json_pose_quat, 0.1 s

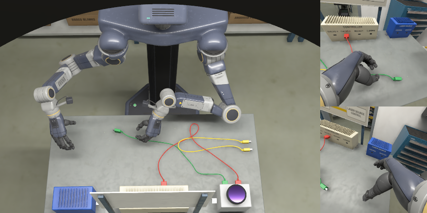R 401 -402 148, 0 37 -93, 100 0 0, 96, tips 15 -12 123, 21 106 124, 4 106 125, -13 107 122, -28 104 102. L 362 -109 80, -5 -64 -76, -98 -10 15, 21, tips 15 -29 125, 23 -65 125, 6 -65 126, -10 -40 66, -21 -40 59. Base. Camera 1004 -3 1866, -40 0 -92, -1 100 0
{"right": {"position": [0.401, -0.402, 0.148], "rotation": [0.135, -0.694, -0.694, -0.134], "gripper": 0.096, "thumb": [0.015, -0.012, 0.123], "index": [0.021, 0.106, 0.124], "middle": [0.004, 0.106, 0.125], "ring": [-0.013, 0.107, 0.122], "little": [-0.028, 0.104, 0.102]}, "left": {"position": [0.362, -0.109, 0.080], "rotation": [0.278, 0.714, -0.610, 0.202], "gripper": 0.021, "thumb": [0.015, -0.029, 0.125], "index": [0.023, -0.065, 0.125], "middle": [0.006, -0.065, 0.126], "ring": [-0.010, -0.040, 0.066], "little": [-0.021, -0.040, 0.059]}, "base": [0.000, 0.000, 0.000]}

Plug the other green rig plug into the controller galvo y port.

{"left": {"position": [0.349, -0.150, 0.078], "rotation": [0.229, 0.684, -0.664, 0.197], "thumb": [0.015, -0.028, 0.125], "middle": [0.007, -0.066, 0.125], "little": [-0.021, -0.040, 0.058]}}
